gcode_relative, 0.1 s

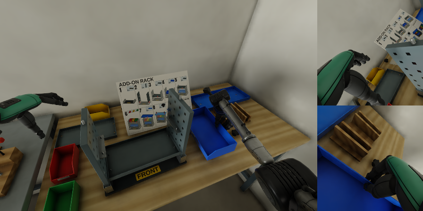R 596 -316 90, -3 12 -99, 33 -94 -12, 0, tips 16 37 124, 22 51 126, 4 51 124, -13 49 122, -27 49 109. L 421 343 314, 36 -11 -93, -88 29 -38, 96, tips 15 12 123, 21 -106 124, 4 -106 125, -13 -107 122, -28 -104 102. Base. Head 0 38. Camera 99 0 633, 77 0 -64, 0 -100 0

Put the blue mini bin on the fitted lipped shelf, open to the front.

T1 G91 G1 X-0.3 Y0.0 Z8.3 A1.2 B0.5 C0.0 S0.0
